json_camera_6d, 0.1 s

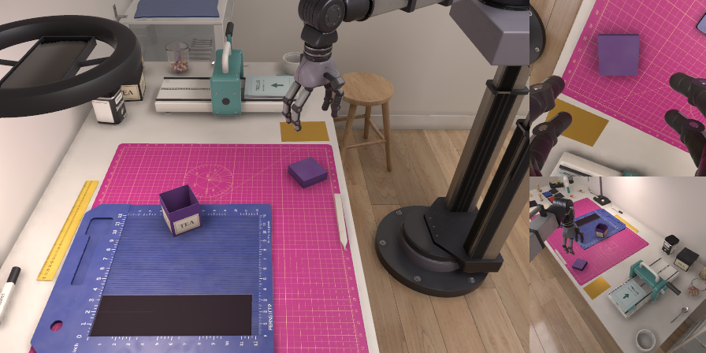R 112 -144 1032, 0 75 66, -86 34 -39, 88, tips 18 -52 146, 18 52 147, -18 52 147, -18 -52 147. Camera 754, 0 -76 -65
{"arm": {"position": [0.112, -0.144, 1.032], "rotation": [0.518, 0.564, -0.643, -0.856, 0.339, -0.391], "gripper": 0.088, "thumb": [0.018, -0.052, 0.146], "index": [0.018, 0.052, 0.147], "middle": [-0.018, 0.052, 0.147], "ring": [-0.018, -0.052, 0.147]}}

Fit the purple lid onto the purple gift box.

{"arm": {"position": [0.113, -0.137, 1.023], "rotation": [0.503, 0.564, -0.655, -0.864, 0.326, -0.383], "gripper": 0.088, "thumb": [0.018, -0.052, 0.146], "index": [0.018, 0.052, 0.147], "middle": [-0.018, 0.052, 0.147], "ring": [-0.018, -0.052, 0.147]}}
